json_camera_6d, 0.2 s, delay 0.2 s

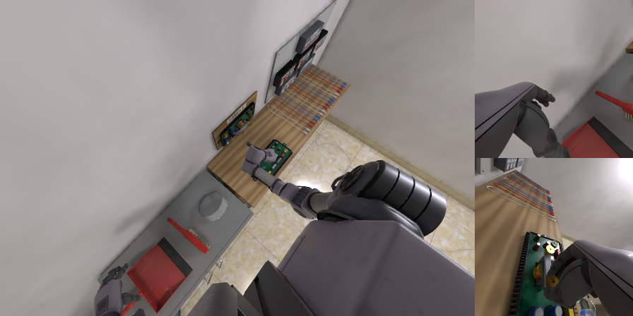R 173 2 972, -1 36 93, 93 -35 14, 16, tips 15 30 124, 22 60 125, 5 62 125, -12 43 55, -28 40 50. L -385 448 567, -9 37 92, 63 74 -24, 96, tips 15 12 123, 26 -105 124, 5 -106 125, -16 -106 122, -40 -102 103. Base. Camera 1806, 0 -36 -93
{"right": {"position": [0.173, 0.002, 0.972], "rotation": [-0.375, -0.866, 0.330, 0.927, -0.348, 0.141], "gripper": 0.016, "thumb": [0.015, 0.030, 0.124], "index": [0.022, 0.060, 0.125], "middle": [0.005, 0.062, 0.125], "ring": [-0.012, 0.043, 0.055], "little": [-0.028, 0.040, 0.050]}, "left": {"position": [-0.385, 0.448, 0.567], "rotation": [0.774, -0.557, 0.300, 0.626, 0.742, -0.239], "gripper": 0.096, "thumb": [0.015, 0.012, 0.123], "index": [0.026, -0.105, 0.124], "middle": [0.005, -0.106, 0.125], "ring": [-0.016, -0.106, 0.122], "little": [-0.040, -0.102, 0.103]}, "base": [0.000, 0.000, 0.000]}

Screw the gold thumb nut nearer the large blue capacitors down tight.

{"right": {"position": [0.175, 0.003, 0.972], "rotation": [0.516, -0.799, 0.307, 0.856, 0.481, -0.188], "gripper": 0.001, "thumb": [0.016, 0.043, 0.120], "index": [0.022, 0.055, 0.123], "middle": [0.005, 0.053, 0.122], "ring": [-0.012, 0.042, 0.056], "little": [-0.027, 0.040, 0.051]}, "left": {"position": [-0.385, 0.449, 0.567], "rotation": [0.775, -0.557, 0.299, 0.626, 0.741, -0.241], "gripper": 0.096, "thumb": [0.015, 0.012, 0.123], "index": [0.026, -0.105, 0.124], "middle": [0.005, -0.106, 0.125], "ring": [-0.016, -0.106, 0.122], "little": [-0.040, -0.102, 0.103]}, "base": [0.000, 0.000, 0.000]}
